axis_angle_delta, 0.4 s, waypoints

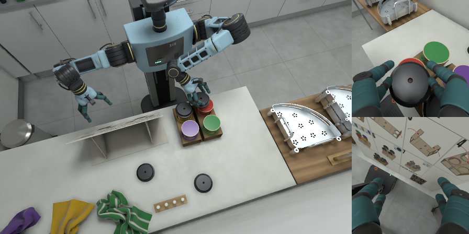R 287 -404 230, 24 12 -96, 42 -91 -1, 103, tips 19 -60 131, 19 60 132, -19 60 131, -19 -60 131. L 382 95 169, 51 50 -70, 71 -71 0, 60, tips 19 38 131, 19 -38 131, -19 -43 131, -19 43 131. Base. Camera 823 -209 1087, -39 14 -91, 36 93 -2

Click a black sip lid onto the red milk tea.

right position: 0.0 0.0 0.0; gripper: 10.4; thumb: 0.0 0.0 0.0; index: 0.0 0.0 0.0; middle: 0.0 0.0 0.0; ring: 0.0 0.0 0.0
left position: 1.2 0.9 -0.4; rotation: 0.08 0.94 -0.32 0.1; gripper: 5.9; thumb: 0.0 0.0 0.0; index: 0.0 0.0 -0.1; middle: 0.0 3.8 -1.0; ring: 0.0 -3.9 -1.0
base: 0.0 0.0 0.0
